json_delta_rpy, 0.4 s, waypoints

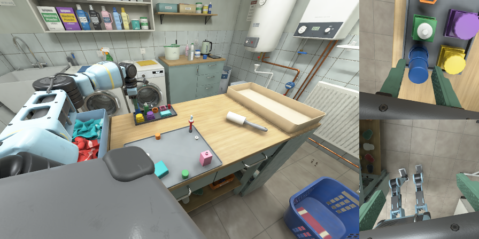R 388 -191 343, 0 0 -100, 0 -100 0, 110. L 415 716 83, 0 0 -100, -42 -91 0, 41. Base. Head 47 38. Camera 177 63 471, 53 58 -62, 73 -68 0

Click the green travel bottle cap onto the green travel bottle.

{"right": {"position": {"x": 0.2, "y": -0.1, "z": -0.2}}, "left": {"position": {"x": -3.9, "y": -34.5, "z": 52.5}}, "base": {"forward": 0.1, "left": 0.0, "turn_left": 0.0}}
